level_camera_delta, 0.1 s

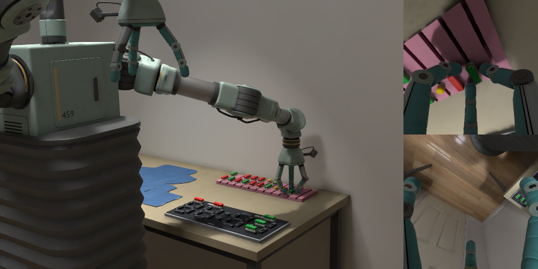R -119 83 1026, 0 100 0, 58 0 81, 142, tips 0 -82 147, 71 41 147, -71 41 147. L 294 557 1687, 0 100 0, 76 0 -65, 31, tips 0 23 146, 20 -12 146, -20 -12 146. Base. Camera 590, -1 21 98, 100 3 0

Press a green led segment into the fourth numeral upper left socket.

R500500500 L500502500500500500499t500501500i500500500m500500500 B500500500
